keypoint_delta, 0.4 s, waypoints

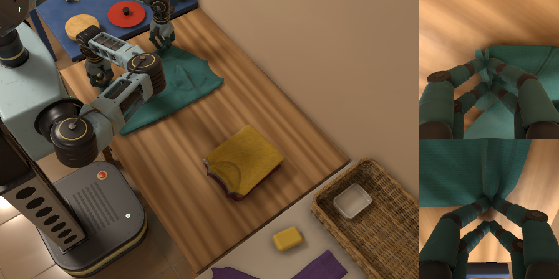R -332 1106 875, -4 100 5, -81 0 -59, 0, tips 18 -4 132, 19 11 131, -19 5 133, -19 -4 133. L -120 1099 1057, -1 100 3, 90 2 -43, 0, tips 19 4 131, 19 -13 131, -19 -8 131, -19 8 131. Base. Camera 1128, 5 87 50, 100 -6 0

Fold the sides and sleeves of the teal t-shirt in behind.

R512490484484497522484497522t500529480i500460470m500458464r500542464 L510476481494499513497497517t500473480i500540471m500539469r500460469 B500500500
